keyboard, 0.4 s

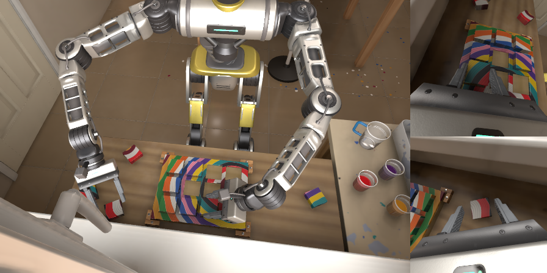R -298 790 276, 26 71 -65, -93 0 -37, 70. L 1 787 264, -71 70 9, 13 0 99, 49. Base. Camera 1643, -1 84 54, 100 2 0

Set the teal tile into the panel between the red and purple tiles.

R> d2 f23 s7 q1 L> d2 f15 s1 x10
